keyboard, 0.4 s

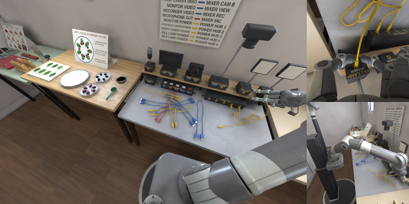R 782 586 456, -15 86 49, -90 -32 29, 12, tips 0 -19 158, 30 120 161, 0 17 160, -30 120 161. Base. Head 16 52. Camera 701, 0 79 62, 100 0 0

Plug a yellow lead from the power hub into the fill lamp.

> f2 x5 thumb 0 4 0 middle 0 -6 0 ring 0 1 0
